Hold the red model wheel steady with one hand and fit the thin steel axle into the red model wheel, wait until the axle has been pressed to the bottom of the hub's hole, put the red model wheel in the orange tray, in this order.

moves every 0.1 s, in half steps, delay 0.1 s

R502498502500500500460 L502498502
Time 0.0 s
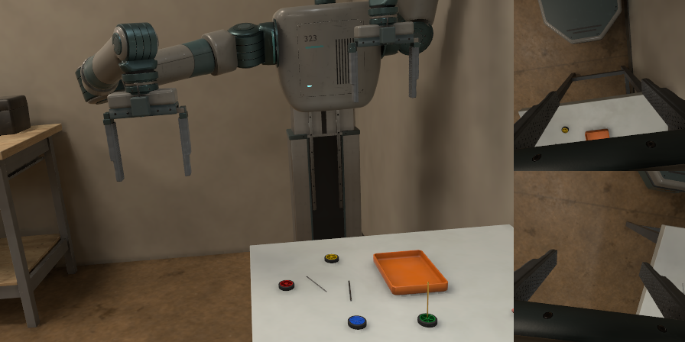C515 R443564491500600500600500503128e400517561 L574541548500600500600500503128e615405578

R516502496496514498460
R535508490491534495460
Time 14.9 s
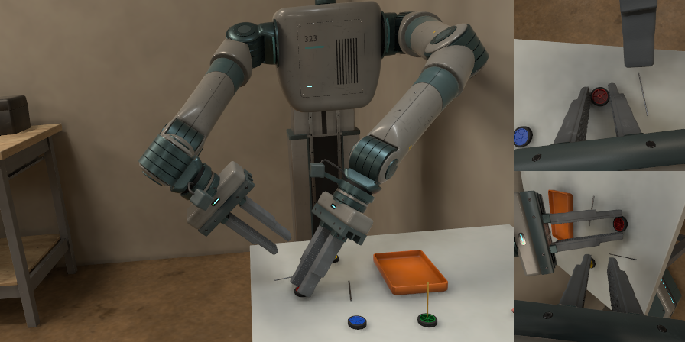C515 R505592461568570520429570497026e450555532 L512611450445582483471500596029e604514513

R506506516430428481500
R505508514430428481500
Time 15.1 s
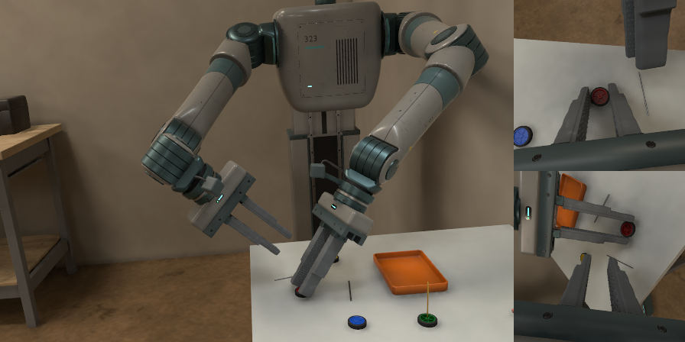C515 R506593462568571520434571475026e448555533 L512611450445582483471500596029e604515513

R505510514430428481500
R505514514430426481500
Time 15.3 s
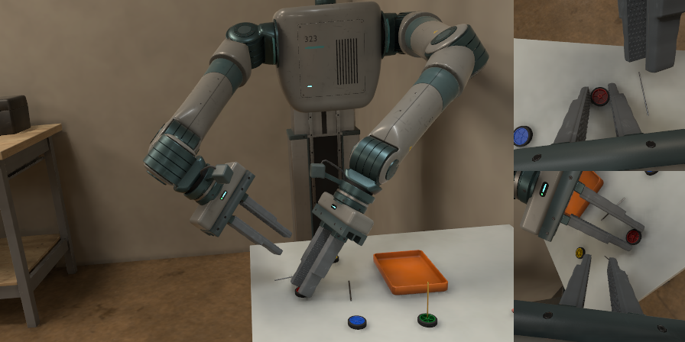C515 R506594463567571520450564442026e447556534 L512611450445582483471500596029e604515513

R503518514430426483500
R505520512430426483500
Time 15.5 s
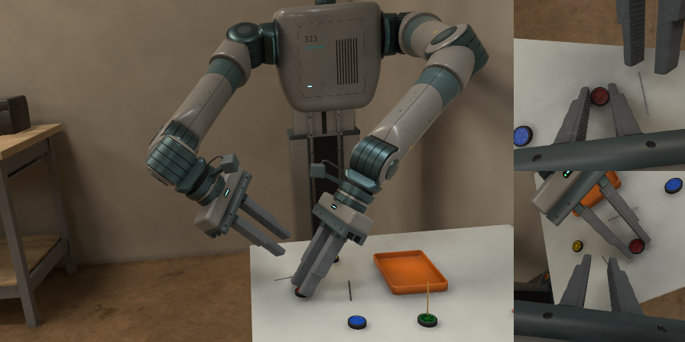C515 R506595464567571519468552421026e447557535 L512611450445582483471500596029e604515513

R503524510432428483500
R503526508438434484500
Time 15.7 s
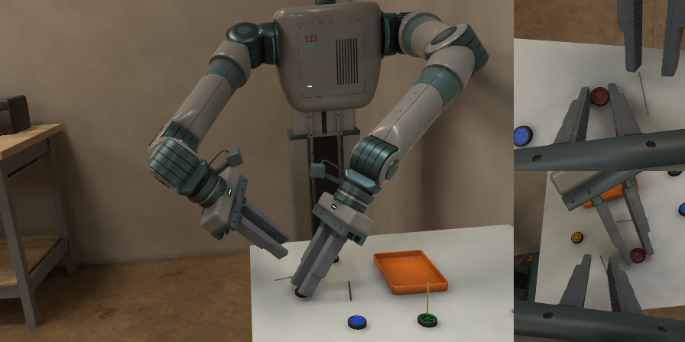C515 R506596465567572519483540410026e446558536 L512611450445582483471500596029e604515513

R503528508448444487500
R503530506465462492500
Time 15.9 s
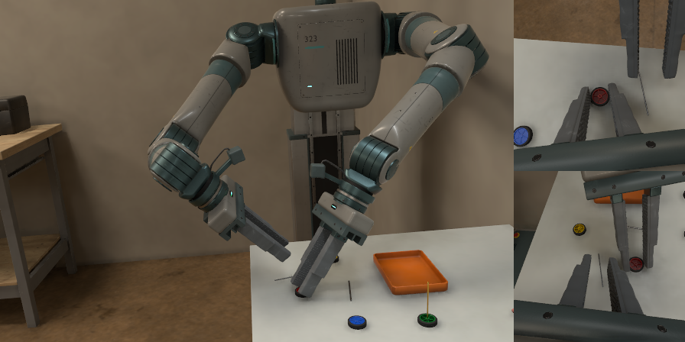C515 R507599465566573519510517402026e446559536 L512611450445582483471500596029e604515513

R502528504479478496500
R502520504
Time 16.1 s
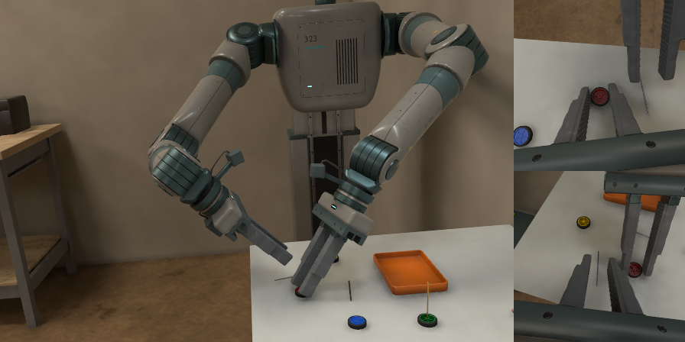C515 R507602466566573519523504403026e446560537 L512611450445582483471500596029e604515513

hold
hold
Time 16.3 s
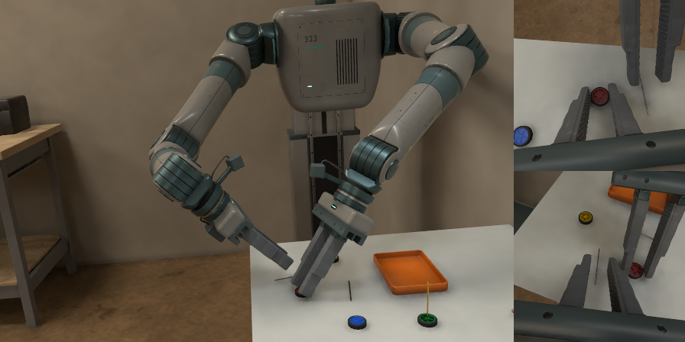C515 R507604466566573519527501404026e446560537 L512611450445582483471500596029e604515513

hold
hold
R500500502
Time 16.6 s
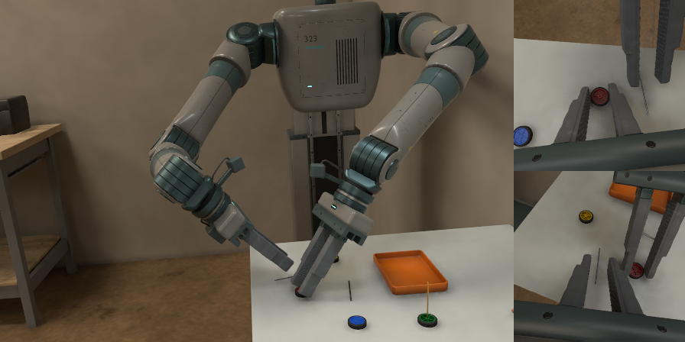C515 R507605466566573519527500404026e446561537 L512611450445582483471500596029e604515513

R500504502
R498508502e514504497
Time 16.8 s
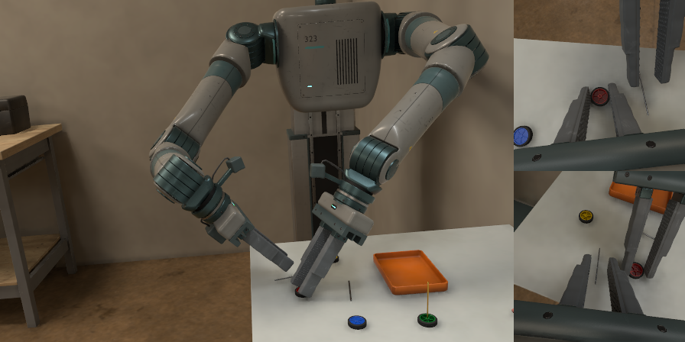C515 R507605466566573519527500404026e446561537 L512611450445582483471500596029e604515513

R498510502
R498510502
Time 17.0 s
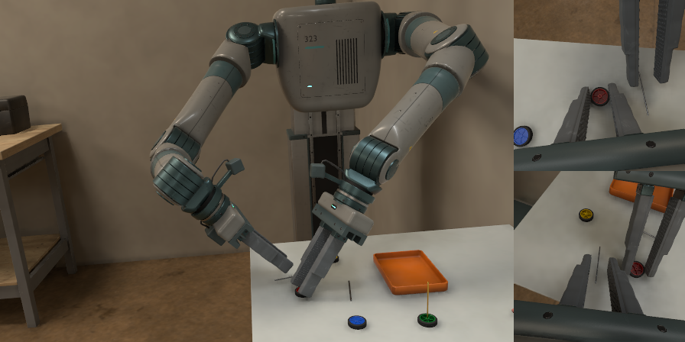C515 R506606466566573519527500404026e447561537 L512611450445582483471500596029e604515513

R498512502
R498512502
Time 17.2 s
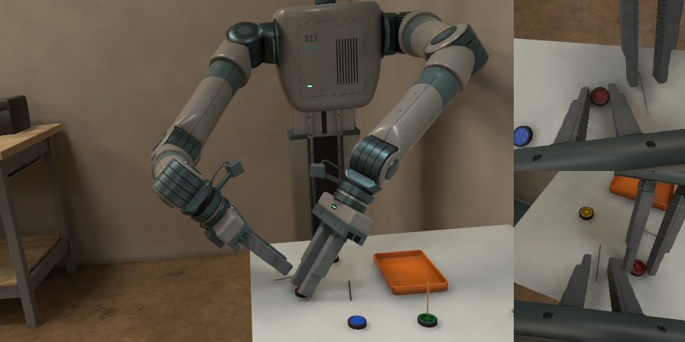C515 R506607466566573519527500404026e447561537 L512611450445582483471500596029e604515513

R500512504
R502510504
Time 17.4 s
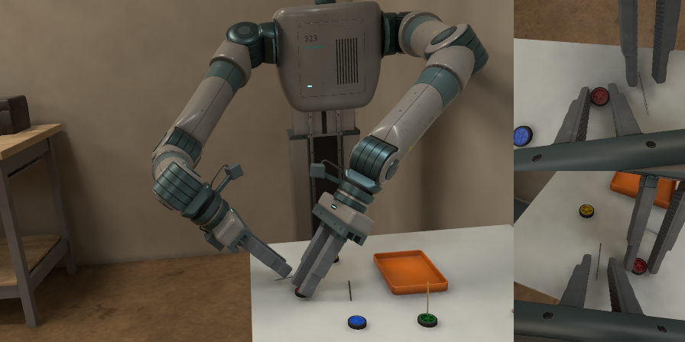C515 R506608466566573519527500404026e447562538 L512611450445582483471500596029e604515513

R502510502
R502508502
